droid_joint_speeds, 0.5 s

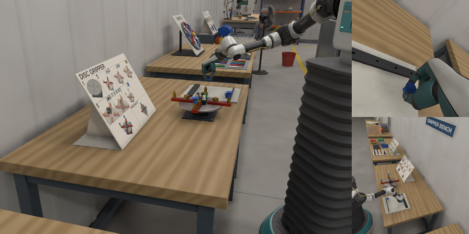R joints -14 61 91 27 -55 63, 385 -616 896, 0 -1 -100, 68 -73 1, 2, tips 15 34 124, 16 57 125, 7 45 63, -10 42 56, -22 42 51. Torso joints 412. Base. Camera 1010 991 1327, -25 -90 -36, -97 26 1

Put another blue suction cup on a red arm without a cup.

[1.00, -0.81, -0.08, -0.71, -0.87, -0.34, 1.00, 0.000, 0.000, 0.000, 0.000, 0.000, 0.000, 0.000, 0.000, 0.000, 0.000, 0.000, 0.000, 0.000, 0.000, 0.000, 0.000, 0.000, 0.000, 0.000]
